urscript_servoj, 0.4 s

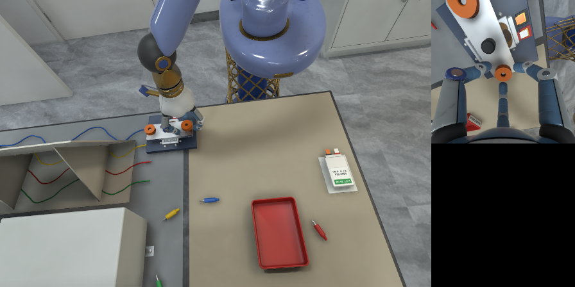R joints 10 35 -37 115 32 41 167, 378 -268 55, 0 0 -100, -58 81 0, 44, tips 0 -32 147, 25 15 146, -25 15 146. Torso joints 533. Base. Camera 773 -142 620, -49 -7 -87, 6 99 -12
servoj([0.1721, 0.6147, -0.6523, 2.0012, 0.5646, 0.7139, 2.9151])
rq_move(176)
set_thumb([0.000, -0.032, 0.147])
set_index([0.025, 0.015, 0.146])
set_middle([-0.025, 0.015, 0.146])
set_torso([0.533])
set_base([0.000, 0.000, 0.0000])

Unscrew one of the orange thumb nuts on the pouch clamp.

servoj([0.1726, 0.6155, -0.6496, 2.0035, 0.5676, 0.7087, 2.9140])
rq_move(182)
set_thumb([0.000, -0.026, 0.146])
set_index([0.024, 0.013, 0.146])
set_middle([-0.024, 0.013, 0.146])
